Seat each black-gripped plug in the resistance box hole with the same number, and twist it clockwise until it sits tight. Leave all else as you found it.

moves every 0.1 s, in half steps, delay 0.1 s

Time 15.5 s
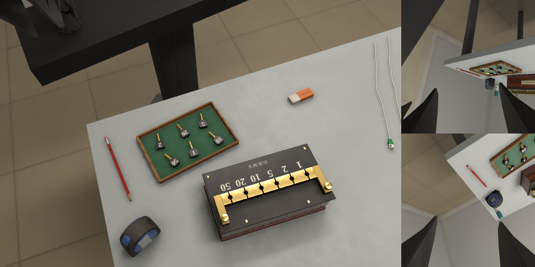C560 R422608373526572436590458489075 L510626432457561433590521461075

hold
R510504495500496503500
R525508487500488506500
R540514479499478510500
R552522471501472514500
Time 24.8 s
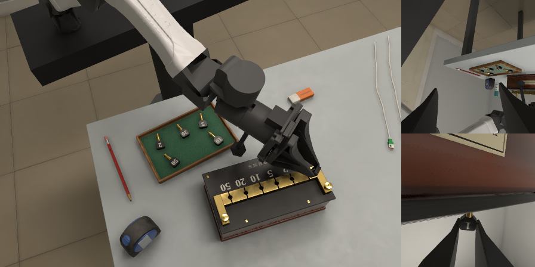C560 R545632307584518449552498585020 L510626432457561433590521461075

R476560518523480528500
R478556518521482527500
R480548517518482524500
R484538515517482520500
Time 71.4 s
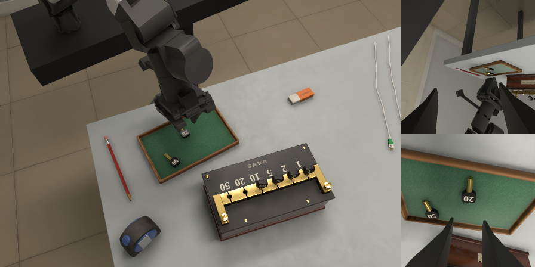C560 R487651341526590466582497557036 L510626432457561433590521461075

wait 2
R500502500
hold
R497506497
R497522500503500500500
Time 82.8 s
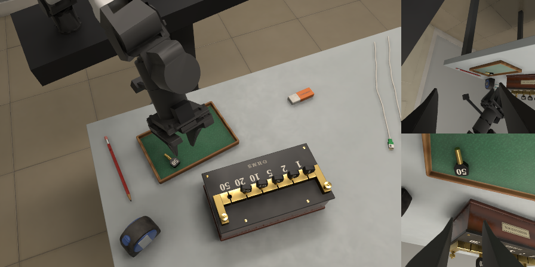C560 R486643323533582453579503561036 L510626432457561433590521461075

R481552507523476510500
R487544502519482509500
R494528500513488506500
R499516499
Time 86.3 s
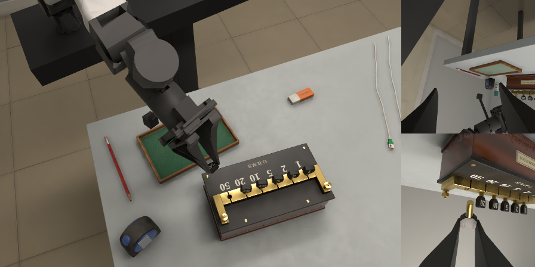C560 R503627304565544438569499573019 L510626432457561433590521461075

R541512445480502480500
R526514464488502487500
R517508481
hold
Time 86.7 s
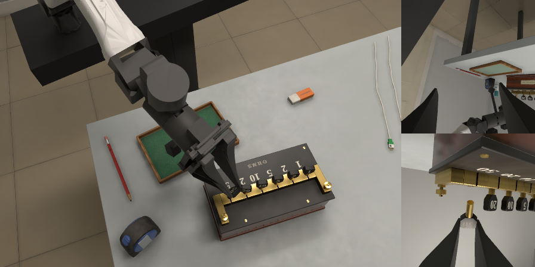C560 R510629295569529433570499572019 L510626432457561433590521461075

hold
R501498496499500499500
hold
R503500497497500497509
R499510499494502492500
R494522500489504485500
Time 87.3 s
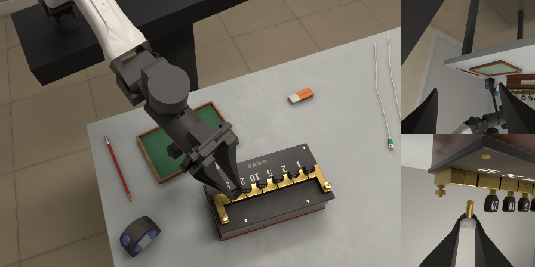C560 R510629295569527433570499572019 L510626432457561433590521461075

R493526505486504482500
R495522503485502484500
R494516500487500488500
R497522503493500493500
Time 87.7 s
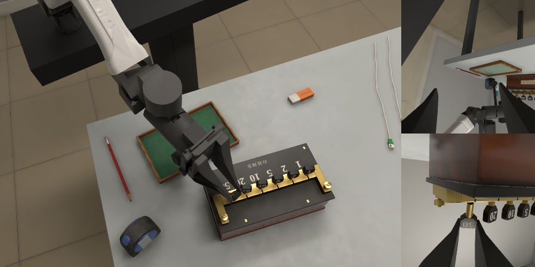C560 R510632295570514430571498571019 L510626432457561433590521461075

R499532504
R496542502504502501500
R492554503510502506500
R489564506515500510500
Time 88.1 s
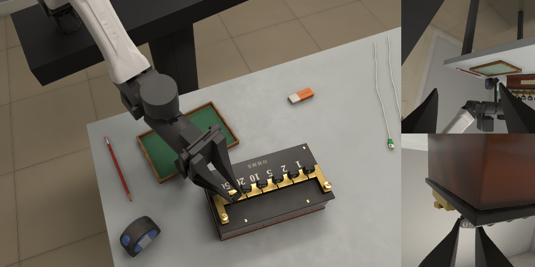C560 R511633295571506430570499571020 L510626432457561433590521461075

R491568510518500513500
R490570515519498514500
R480572520525490520500
R476572530531480525500
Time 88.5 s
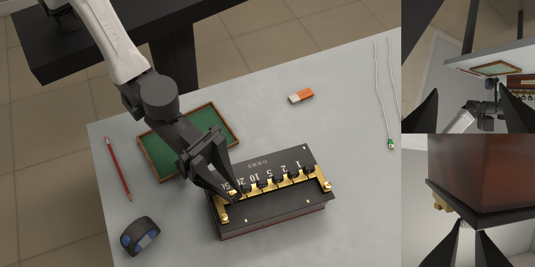C560 R510633295571506430570499571020 L510626432457561433590521461075

R474566533534474528500
R475560531536470529500
R476556527534470531500
R476552527531472528500
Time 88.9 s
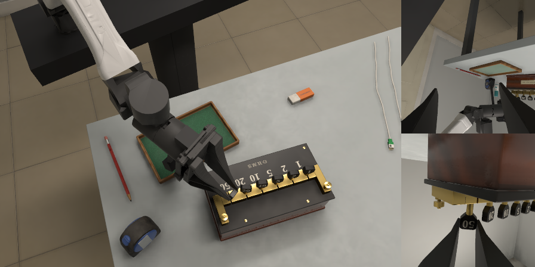C560 R509632296580518443559499581020 L510626432457561433590521461075

R479550524525480523500
R486546519521488516500
R487552518
R488558516
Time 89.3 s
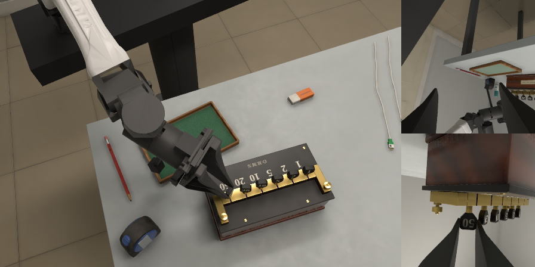C560 R507634298584531456547499588020 L510626432457561433590521461075

R488560516
hold
hold
R487564521516500512490
R487570523516502515500
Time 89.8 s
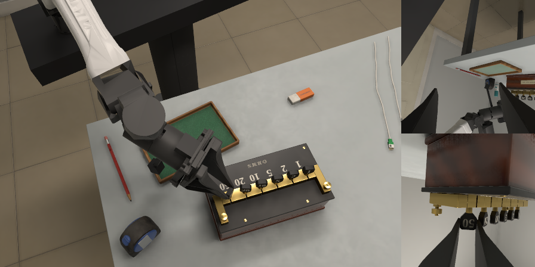C560 R507635298584531456546499589020 L510626432457561433590521461075

R481572521516516515500
R481574521518530516500
R481578521519540517500
R481580521518544519500
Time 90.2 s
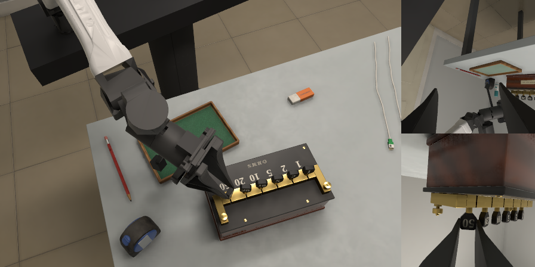C560 R508635298580531449553499585019 L510626432457561433590521461075

R480580522518546519500
R480582522517546520500
R479580521517544520500
R479578521517542520500
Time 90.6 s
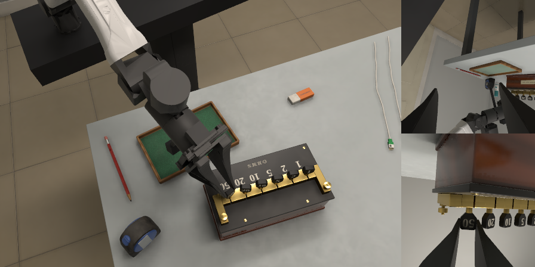C560 R508635298562532428576498565019 L510626432457561433590521461075

R480576520517542520500
R480576520517542520500
R478574518515542522500
R480572517515542522500
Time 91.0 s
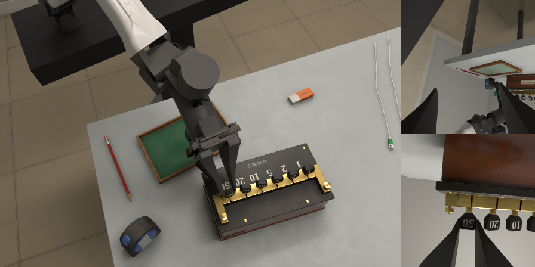C560 R508636298539533414592498540019 L510626432457561433590521461075

R480570517514542520500
R481566515514540520500
R481564515515532519500
R481562515515526519500
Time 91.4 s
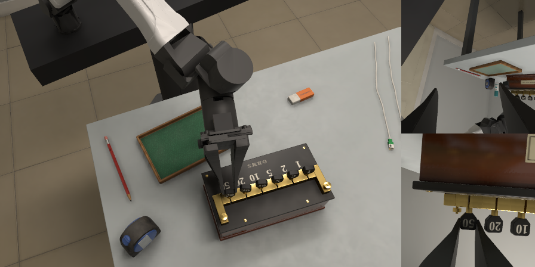C560 R508636297512533407599498512019 L510626432457561433590521461075

R483562517514518518500
R483562517514514518500
hold
R483560517514506515500
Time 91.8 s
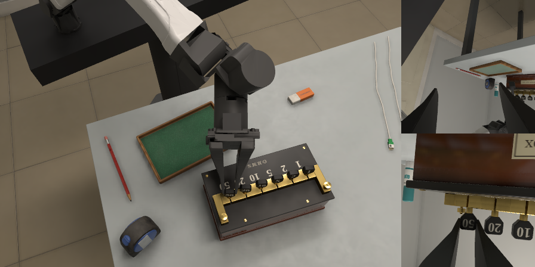C560 R508636297498535406600499498019 L510626432457561433590521461075

hold
hold
R489530506505504507500
R494506498499506501510
R499504499497506500506
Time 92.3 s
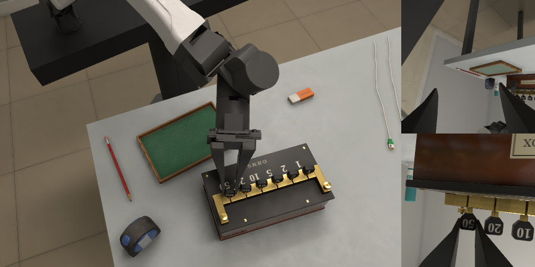C560 R508636297497535406600499496019 L510626432457561433590521461075

R501506499499504499500
R501508496
R504510504
R499502513500496500500
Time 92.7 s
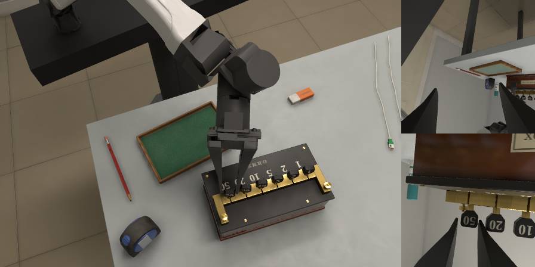C560 R508635297495534406600498494025 L510626432457561433590521461075

R500494527501488501500
R497478543513482503500
R496462550523476504525
R493452550529474504500
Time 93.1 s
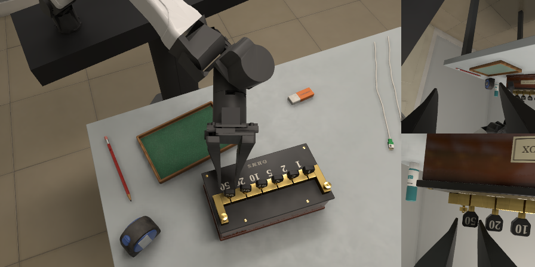C560 R507635301501537407600500501025 L510626432457561433590521461075

R493456556531472504500
R486460552531474504500
R483460544531476504500
R486460531526480504500
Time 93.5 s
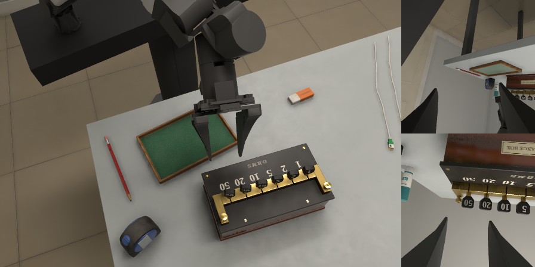C560 R506627311515555418598501519050 L510626432457561433590521461075

R491462516519484503500
R496472507510490501500
hold
hold
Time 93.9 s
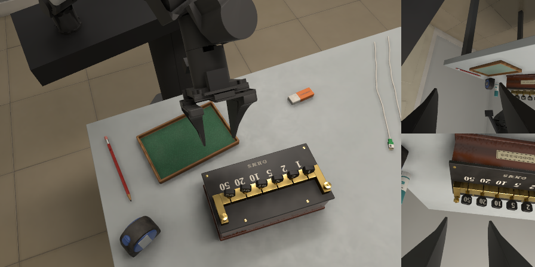C560 R504621315522567429595500530050 L510626432457561433590521461075

hold
hold
hold
hold
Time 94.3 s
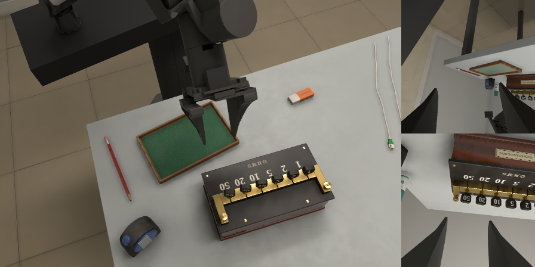C560 R504621316523567429595500530050 L510626432457561433590521461075

hold
hold
hold
hold
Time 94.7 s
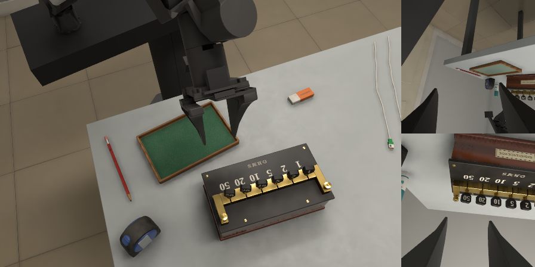C560 R504621316523567429595500530050 L510626432457561433590521461075

done
